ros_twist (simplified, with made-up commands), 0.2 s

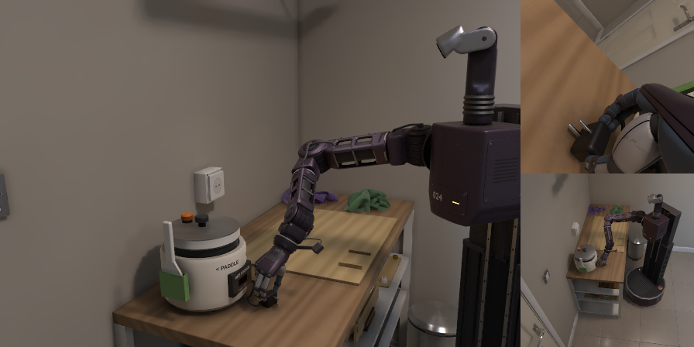R 515 -166 36, 11 -17 -98, 87 49 1, 36, tips 12 15 104, 20 63 105, 6 63 105, -8 33 50, -18 33 45. Base. Camera 849 825 588, -30 -93 -22, -95 31 -3

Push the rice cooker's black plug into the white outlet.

twist: {linear: {x: -0.034, y: 0.007, z: -0.001}, angular: {x: 0.32, y: 0.12, z: -0.58}}
gripper: {position: 0.021}
thumb: {thumb_x: 0.000, thumb_y: 0.000, thumb_z: 0.000}
index: {index_x: 0.000, index_y: 0.000, index_z: 0.000}
middle: {middle_x: 0.000, middle_y: 0.000, middle_z: 0.000}
ring: {ring_x: 0.000, ring_y: -0.001, ring_z: -0.006}
little: {little_x: -0.001, little_y: 0.005, little_z: -0.010}
cmd_vel: {linear: {x: 0.000, y: 0.000}, angular: {z: 0.00}}
